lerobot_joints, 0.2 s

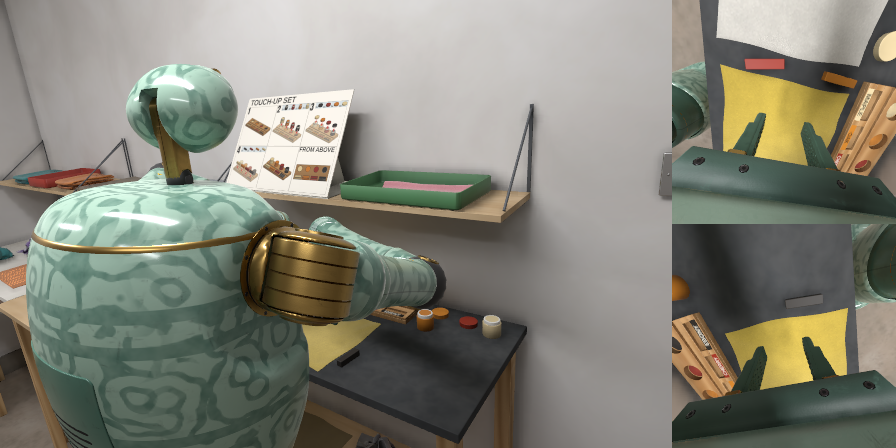R joints 71 3 -78 86 99 -120 31, 448 42 96, 10 -1 -100, -99 6 -10, 50. L joints 108 45 -124 111 102 -71 -6, 454 229 97, 11 0 -99, 99 -5 10, 50. Torso joints 364. Base. Camera -304 -580 613, 74 61 -28, 61 -79 -9
{"right_j1.pos": 70.7, "right_j2.pos": 3.5, "right_j3.pos": -77.9, "right_j4.pos": 86.1, "right_j5.pos": 99.3, "right_j6.pos": -119.8, "right_j7.pos": 31.5, "right_grip.pos": 46, "left_j1.pos": 107.5, "left_j2.pos": 44.8, "left_j3.pos": -124.4, "left_j4.pos": 110.9, "left_j5.pos": 102.0, "left_j6.pos": -70.9, "left_j7.pos": -6.3, "left_grip.pos": 46, "t1.pos": 364.3, "forward.pos": 0.0, "left.pos": 0.0, "turn_left.pos": 0.0}

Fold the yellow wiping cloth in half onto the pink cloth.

{"right_j1.pos": 66.5, "right_j2.pos": 0.1, "right_j3.pos": -76.3, "right_j4.pos": 75.7, "right_j5.pos": 95.2, "right_j6.pos": -114.8, "right_j7.pos": 22.0, "right_grip.pos": 46, "left_j1.pos": 101.6, "left_j2.pos": 42.4, "left_j3.pos": -124.1, "left_j4.pos": 102.1, "left_j5.pos": 105.4, "left_j6.pos": -69.8, "left_j7.pos": -13.8, "left_grip.pos": 46, "t1.pos": 364.3, "forward.pos": 0.0, "left.pos": 0.0, "turn_left.pos": 0.0}
